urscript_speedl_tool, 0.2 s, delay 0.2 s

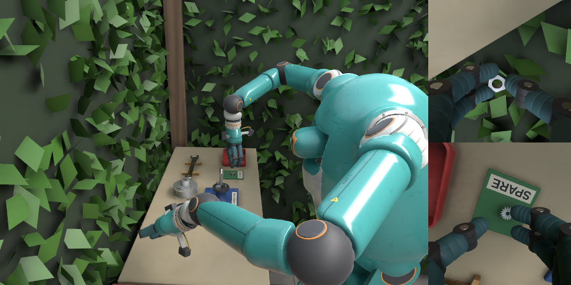R 69 596 1228, 1 100 -1, 34 -1 -94, 22, tips 0 -20 146, 12 19 147, -12 19 147. L -170 560 742, -63 61 48, -71 -21 -67, 6, tips 0 13 145, 12 -9 147, -12 -12 146. Base. Camera 652, 0 39 92, 100 1 0

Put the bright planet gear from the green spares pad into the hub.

speedl(in_tool([-0.003, 0.003, -0.002, 0.00, 0.00, 0.00]), a=5) # right
rq_move(211) # right
set_thumb([0.000, 0.000, 0.000]) # right
set_index([0.000, 0.000, 0.000]) # right
set_middle([0.000, 0.000, 0.000]) # right
speedl(in_tool([0.000, 0.000, 0.000, 0.00, 0.00, 0.00]), a=5) # left
rq_move(255) # left
set_thumb([0.000, 0.000, 0.000]) # left
set_index([0.000, 0.000, 0.000]) # left
set_middle([0.000, 0.000, 0.000]) # left
set_base([0.000, 0.000, 0.00])
